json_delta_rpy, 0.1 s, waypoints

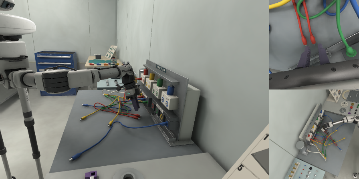R 857 130 857, 35 -7 -94, 14 99 -2, 22. Base. Camera 926 -680 1240, -10 94 -32, 99 13 5

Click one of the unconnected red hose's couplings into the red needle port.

{"arm": {"position": {"x": 0.0, "y": -0.1, "z": -6.2}}, "base": {"forward": -0.4, "left": -0.1, "turn_left": 0.0}}
